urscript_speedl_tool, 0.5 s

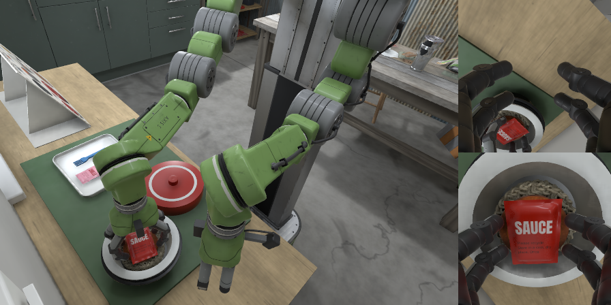R -140 604 328, 1 100 0, 89 -1 46, 60, tips 18 -38 147, 18 38 146, -18 38 146, -18 -38 147. L 33 522 243, -1 100 1, -15 1 -99, 44, tips 18 30 147, 18 -30 147, -18 -30 146, -18 30 146. Base. Camera 691, 7 68 73, 99 -11 0

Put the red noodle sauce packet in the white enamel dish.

speedl(in_tool([0.000, 0.000, 0.000, 0.00, 0.00, 0.00]), a=5) # right
rq_move(184) # right
set_thumb([0.000, 0.018, 0.000]) # right
set_index([0.000, -0.016, 0.000]) # right
set_middle([0.000, -0.019, 0.000]) # right
set_ring([0.000, 0.018, 0.000]) # right
speedl(in_tool([0.000, 0.000, 0.000, 0.00, 0.00, 0.00]), a=5) # left
rq_move(165) # left
set_thumb([0.000, 0.000, 0.000]) # left
set_index([0.000, 0.000, 0.000]) # left
set_middle([0.000, 0.000, 0.000]) # left
set_ring([0.000, 0.000, 0.000]) # left
set_base([0.000, 0.000, 0.000])
